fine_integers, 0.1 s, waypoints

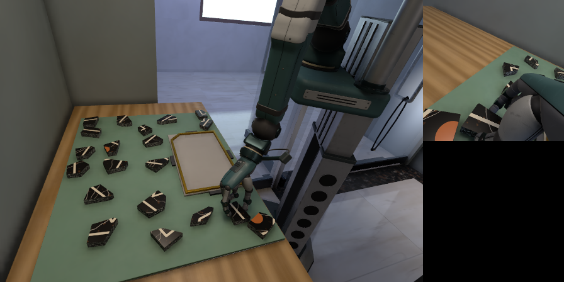R 234 459 35, -24 30 -92, 78 62 0, 22, tips 15 21 124, 15 71 125, 6 45 63. Base. Camera 261 866 515, 13 -82 -56, -97 -23 11
23439,45876,3517,-12051,-25037,-2375,2249,1522,2055,12411,1508,7129,12506,625,4479,6257,0,0,0

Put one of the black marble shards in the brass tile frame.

23450,45791,3456,-12504,-24221,-2940,807,1610,3011,12310,1625,6129,12308,627,4487,6256,1,0,2
